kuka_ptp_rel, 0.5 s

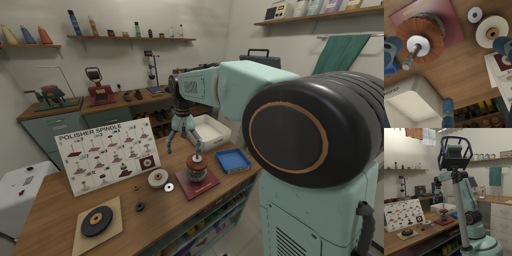R joints 5 3 88 1 78 -38, 437 -30 253, 0 1 -100, 84 54 1, 119, tips 0 -68 147, 59 34 147, -59 34 146. Torso joints 162. Base. Camera 57 163 613, 72 -44 -54, -52 -85 0

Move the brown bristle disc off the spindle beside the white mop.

PTP_REL {A1 7.81, A2 -2.02, A3 1.54, A4 1.58, A5 1.13, A6 4.59}
GRIP(119.9)
